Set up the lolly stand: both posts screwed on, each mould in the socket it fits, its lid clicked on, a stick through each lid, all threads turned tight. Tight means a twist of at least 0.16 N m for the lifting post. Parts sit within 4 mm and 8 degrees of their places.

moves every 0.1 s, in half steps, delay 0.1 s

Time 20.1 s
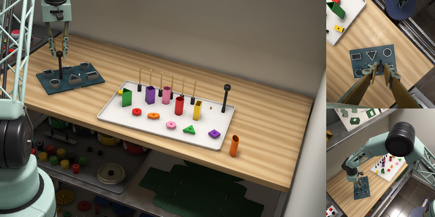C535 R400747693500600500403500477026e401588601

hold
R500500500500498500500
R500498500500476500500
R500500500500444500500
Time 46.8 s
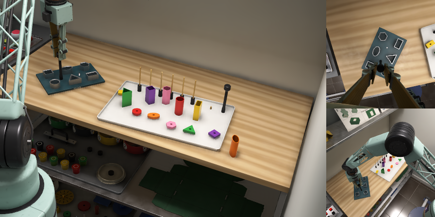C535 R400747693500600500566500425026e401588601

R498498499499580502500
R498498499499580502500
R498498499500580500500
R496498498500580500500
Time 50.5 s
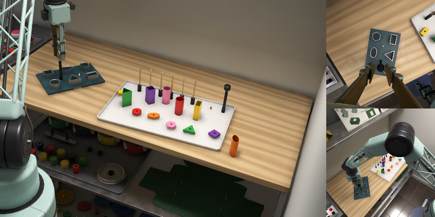C535 R400747693500600500559500419038e400588601

R500500500500450500500
hold
hold
R500500500500502500462
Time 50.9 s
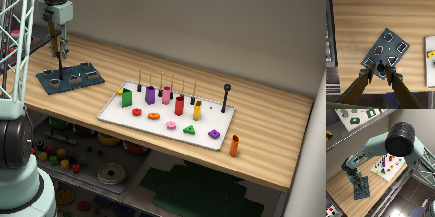C535 R400747693500600500585500447038e400588601

hold
hold
hold
hold
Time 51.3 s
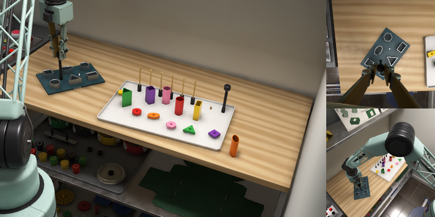C535 R400747693500600500584500446026e400588601

R500502500
R500504500500504500500
R500506500500530500500
R500506500500562500500
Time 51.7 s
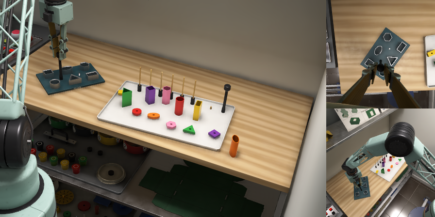C535 R400747693500600500582500443026e400588601

R500506500500580500500
R500506500500582500500
R500504500500582500500
R500504500500582500500
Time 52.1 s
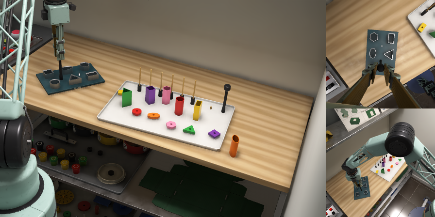C535 R400747693500600500537500407026e400588601

R500504500500584500500
R500504500500582500500
R500504500500582500500
R500504500500582500500
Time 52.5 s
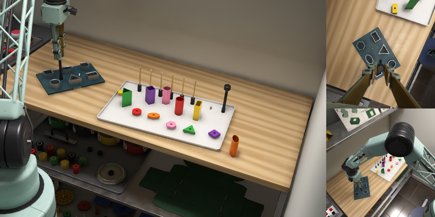C535 R400747693500600500476500403026e400588601

R500504500500582500500
R500504500500582500500
R498504499500584500500
R498504499500584500500
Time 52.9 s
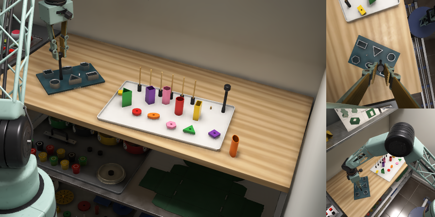C535 R400747693500600500424500435026e400588602

R499504497500580500500
R501504498500556500500
hold
R499504497
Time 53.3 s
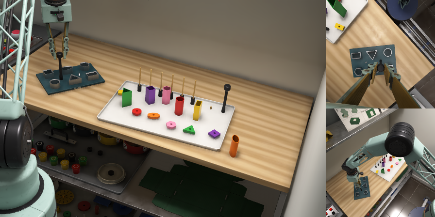C535 R400747693500600500403500474026e400588602

hold
R499504497500504500518
hold
hold
hold
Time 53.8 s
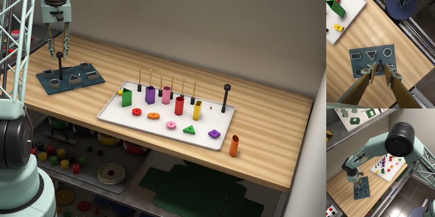C535 R400748693500600500403500475038e400588601

hold
hold
R502474501
R507446499
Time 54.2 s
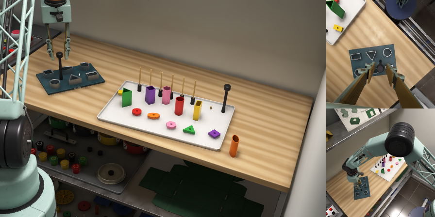C535 R400747693500600500403500476044e400588601

R528424491500492500500
R551422484500480500500
R576434478500460500500
R592452472500442500500
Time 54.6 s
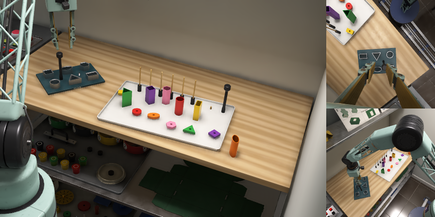C535 R410730690500600501408501461044e406579591

R604472471499434497500
R606480468499434497500
R606486468499436497500
R608494467500436496500
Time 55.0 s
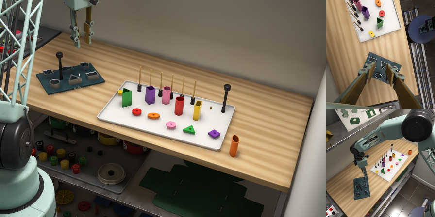C535 R430725684500600502433501425044e415575586

R607496469501434494500
R606496468501434494500
R606498468500436496500
R603500469500438496500
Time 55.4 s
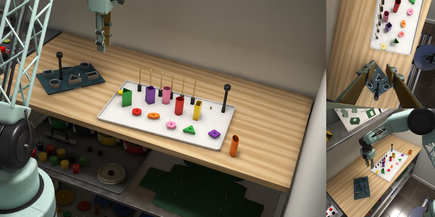C535 R453724677500600504477504403044e426573581

R602500470501438494500
R602500470500438491500
R602500470499438493500
R600500470499438493500
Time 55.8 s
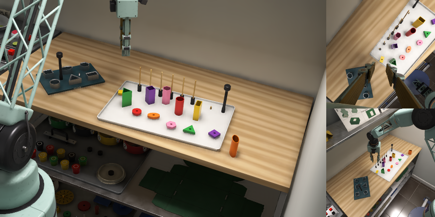C535 R476724671501600505525505403044e437572577

R602500470501440494500
R600498470502440492500
R602498470500438491500
R599498471500438491500
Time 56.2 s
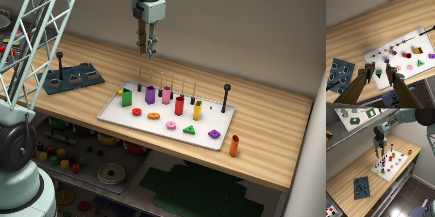C535 R498724664501600506566504425044e448573573

R604498471499438493500
R605496469499436493500
R607498470500436491500
R607500470500436491500
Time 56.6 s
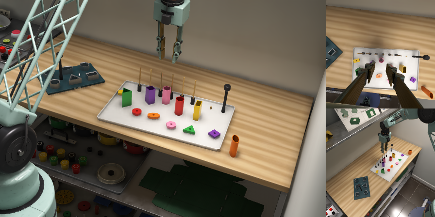C535 R521723658501600507594501465044e460576570

R608498471500436491500
R608500471501436489500
R608502473501436489500
R607504475501436489500
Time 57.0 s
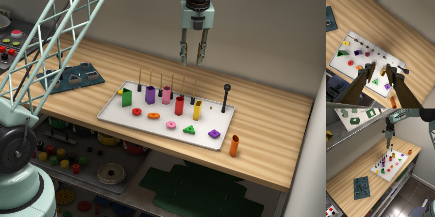C535 R545723652502600509599496514044e473581567

R608510477501436489500
R608516482501436489500
R598524488501440489500
R583536497500446491500
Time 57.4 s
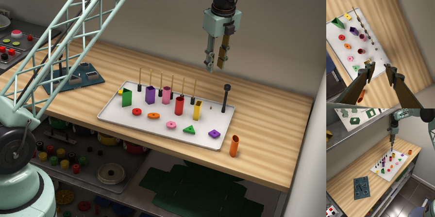C535 R568725647503599510580492559044e486588566

R561540502500462491500
R543542507500478491500
R525536507501490494500
R511530505
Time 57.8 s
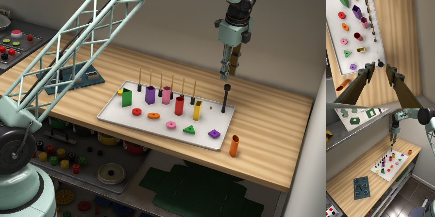C535 R581733647503599511562490578044e497599568

R503518504
hold
R499502502
hold
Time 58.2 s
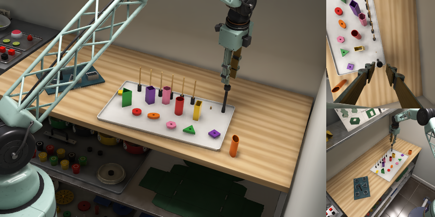C535 R582737648504599511562489578044e498601569

hold
R500520500495500502500
R499540502489500504500
R502554505487500505500
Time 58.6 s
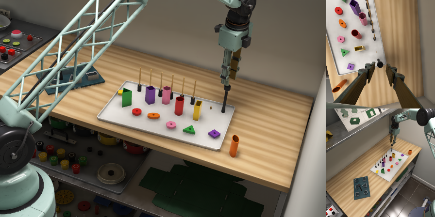C535 R581739648504600509562491578044e498602570

R501548503487500505500
R501536503491500505500
R500526500495500502500
R500510500
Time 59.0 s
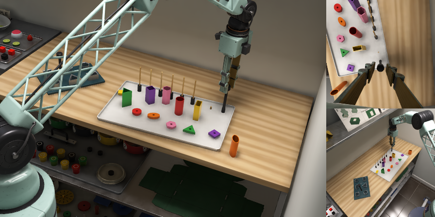C535 R582749649500600500562500579044e503613576

R499502502500500500500
R500500500
R500500500500500500460
R500500500500500500460
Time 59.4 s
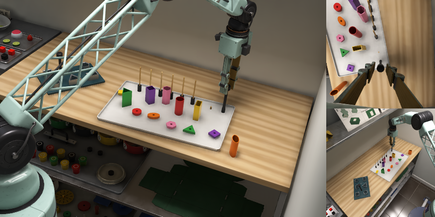C535 R582749649500600500562500579044e503614577

R500500500500500500460
R500500500500500500466
R500500500
hold
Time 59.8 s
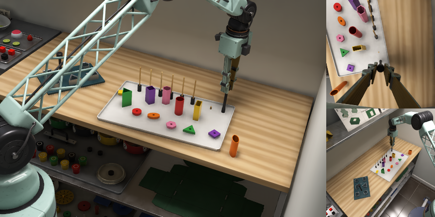C535 R582749649500600500562500579026e503614577

hold
hold
R498474499
R496450494500498500500
R480436471500490500500
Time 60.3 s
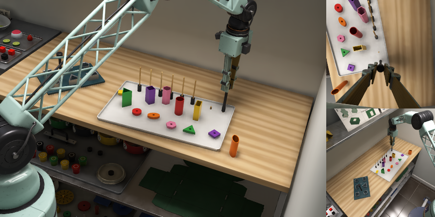C535 R581746649500600500562500579026e503613577

R464440450500482500500
R439444443499476502500
R422450455499472502500
R412454476496470503500
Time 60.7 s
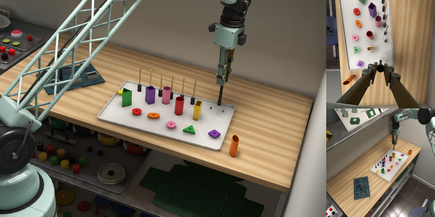C535 R572733639501600502549498587026e494597568

R405452495494468504500
R402454512494468504500
R402458521496468503500
R401462527498468504500
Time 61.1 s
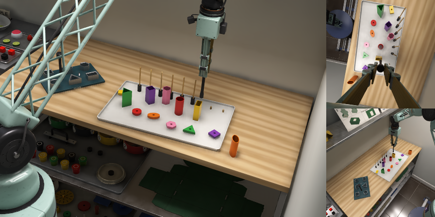C535 R549722639502600500525499597026e476580563

R401468533498468504500
R401476538498470504500
R402480540498470504500
R401484542500468504500
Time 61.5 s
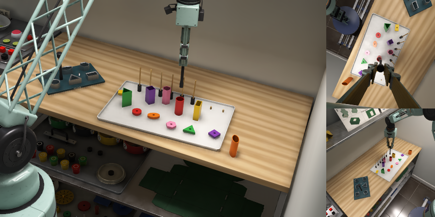C535 R530717645502600500504500600026e466575564

R402488545500468504500
R402494545500468504500
R403500547500468504500
R402502549501468503500
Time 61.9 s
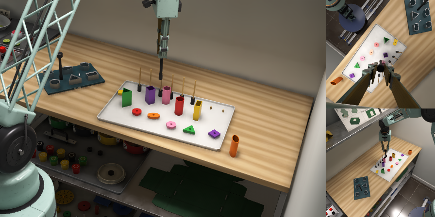C535 R508715654501600500480500598026e454571567

R404502550501470503500
R404506550501470503500
R404508550501468503500
R404510550501468503500
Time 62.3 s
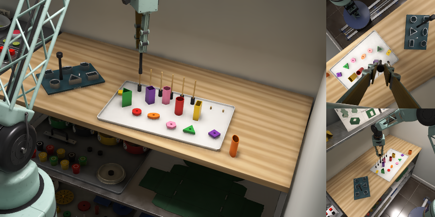C535 R487716664501600500458501591026e444571572

R406510551501470503500
R407512552501470503500
R406514551501468503500
R406518551501468503500
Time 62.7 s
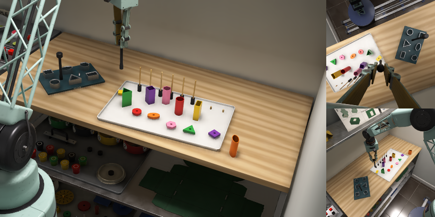C535 R466718675501600499438501578026e434573578

R408518550501470503500
R407518552501470503500
R409520553503470504500
R409524553503470504500
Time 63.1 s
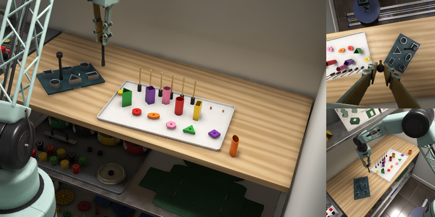C535 R446722686501600499421501561026e425577587

R414524552504470502500
R420528549502472501500
R431528543501474503500
R445532536503478504500
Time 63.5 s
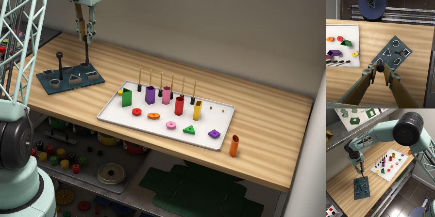C535 R427727697501600499409502542026e416583595

R459534532503482504500
R474536523504490502500
R486536516
R495528506
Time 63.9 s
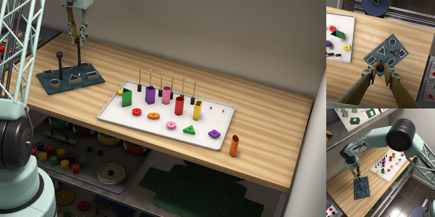C535 R419735703500600499405501532026e411589602

R499518502
R500506500
R500502500
hold
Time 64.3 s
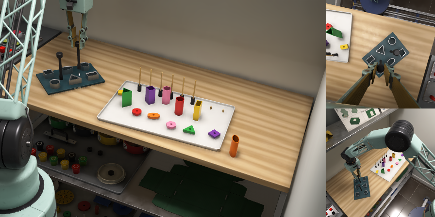C535 R419738704500600500405500532026e411591604

hold
R500510500
R501520498
R502524501
R500520500
